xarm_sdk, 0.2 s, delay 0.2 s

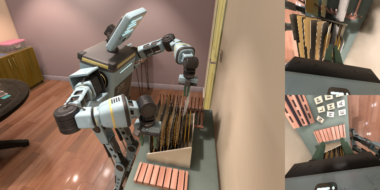R 419 -416 1075, 1 1 -100, -99 -10 -1, 50. L 506 47 1099, -6 0 -100, 99 9 -6, 6. Base. Camera 647 -995 1686, -34 80 -49, 93 36 -5
right.set_servo_cartesian([419.4, -415.7, 1075.3, -179.7, 0.6, -84.0])
right.set_gripper_position(387)
left.set_servo_cartesian([506.1, 46.8, 1099.3, -176.5, -0.1, 95.2])
left.set_gripper_position(43)
base.move(0.0, 0.0, 0.0)

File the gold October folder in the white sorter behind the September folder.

right.set_servo_cartesian([419.4, -415.7, 1075.4, -179.6, 0.6, -84.0])
left.set_servo_cartesian([478.8, 105.1, 1125.9, -176.5, 0.0, 95.2])
left.set_gripper_position(128)
base.move(-0.1, 0.0, 0.0)
